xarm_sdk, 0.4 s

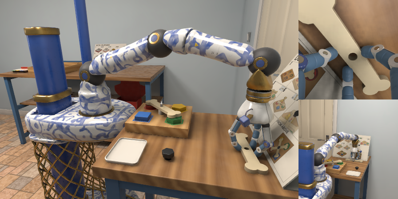R 671 -167 16, 0 0 -100, -53 85 0, 35, tips 0 -27 146, 26 15 147, -18 9 146. Base. Camera 524 -727 336, -26 91 -31, 96 27 -2
arm.set_servo_cartesian([671.2, -166.6, 16.3, -179.8, 0.0, -147.9])
arm.set_gripper_position(210)
arm.move_thumb(0.0, -26.7, 146.2)
arm.move_index(26.1, 15.3, 147.1)
arm.move_middle(-17.5, 9.0, 146.4)
base.move(0.0, 0.0, 0.0)

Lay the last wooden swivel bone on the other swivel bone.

arm.set_servo_cartesian([670.9, -166.1, 25.0, -179.8, 0.0, -147.9])
arm.set_gripper_position(101)
arm.move_thumb(0.0, -21.3, 145.2)
arm.move_index(17.0, 9.7, 144.5)
arm.move_middle(-11.9, 6.7, 143.4)
base.move(0.0, -0.1, 0.0)
